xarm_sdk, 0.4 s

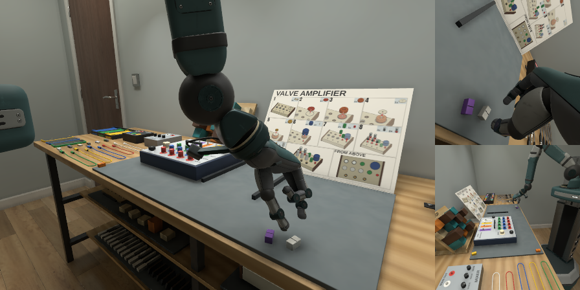R 253 -443 64, -23 -32 -92, 77 -63 3, 18, tips 15 24 124, 15 70 125, 7 44 74. Base. Camera -104 -406 266, 94 23 -23, 24 -97 -1
arm.set_servo_cartesian([252.9, -443.3, 64.0, 178.1, 22.9, 50.1])
arm.set_gripper_position(163)
arm.move_thumb(15.3, 23.8, 124.1)
arm.move_index(15.3, 70.4, 125.4)
arm.move_middle(6.6, 43.8, 74.4)
base.move(0.0, 0.0, 0.0)

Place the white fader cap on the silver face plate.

arm.set_servo_cartesian([251.6, -445.9, 52.1, 178.1, 23.1, 50.1])
arm.set_gripper_position(161)
arm.move_thumb(15.0, 24.5, 124.4)
arm.move_index(15.2, 70.3, 125.4)
arm.move_middle(6.6, 44.0, 74.5)
